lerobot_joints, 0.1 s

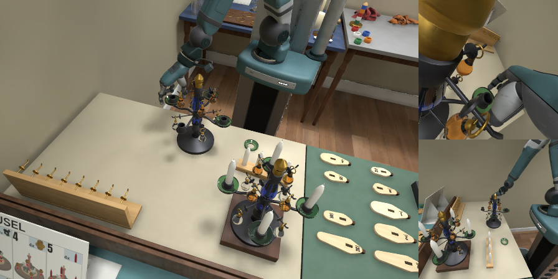R joints 35 14 139 -9 1, 418 -228 166, -1 2 -100, 81 -58 -2, 46, tips 15 5 124, 15 89 125, 6 43 70. Torso joints 651. Base. Camera 1057 202 785, -63 -26 -73, -46 88 8
{"j1.pos": 34.6, "j2.pos": 14.1, "j3.pos": 138.8, "j4.pos": -9.0, "j5.pos": 1.1, "grip.pos": 48, "thumb_x.pos": 14.7, "thumb_y.pos": 5.3, "thumb_z.pos": 124.5, "index_x.pos": 14.8, "index_y.pos": 89.3, "index_z.pos": 125.3, "middle_x.pos": 6.3, "middle_y.pos": 43.2, "middle_z.pos": 69.7, "t1.pos": 651.4, "forward.pos": 0.0, "left.pos": 0.0, "turn_left.pos": 0.0}

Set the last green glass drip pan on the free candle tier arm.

{"j1.pos": 34.7, "j2.pos": 14.1, "j3.pos": 138.8, "j4.pos": -9.0, "j5.pos": 1.0, "grip.pos": 48, "thumb_x.pos": 14.7, "thumb_y.pos": 4.9, "thumb_z.pos": 124.4, "index_x.pos": 14.8, "index_y.pos": 88.2, "index_z.pos": 125.3, "middle_x.pos": 6.3, "middle_y.pos": 43.3, "middle_z.pos": 73.4, "t1.pos": 651.4, "forward.pos": -0.1, "left.pos": 0.0, "turn_left.pos": 0.0}
